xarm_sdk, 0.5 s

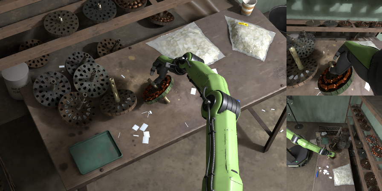R 394 -770 110, 40 28 -87, 44 -89 -8, 19, tips 15 23 124, 15 71 125, 6 43 74, -10 40 66. Camera 177 244 1447, 14 -56 -82, -96 -28 3
arm.set_servo_cartesian([393.7, -770.0, 109.6, -174.8, -28.9, 24.0])
arm.set_gripper_position(170)
arm.move_thumb(15.2, 23.0, 124.2)
arm.move_index(14.9, 71.2, 125.4)
arm.move_middle(6.2, 43.3, 73.9)
arm.move_ring(-9.9, 40.2, 65.9)

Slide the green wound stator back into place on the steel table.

arm.set_servo_cartesian([401.0, -763.2, 96.0, -176.5, -28.6, 24.8])
arm.set_gripper_position(86)
arm.move_thumb(15.3, 30.2, 123.7)
arm.move_index(15.6, 62.6, 125.0)
arm.move_middle(6.1, 43.3, 74.0)
arm.move_ring(-9.9, 40.2, 66.0)
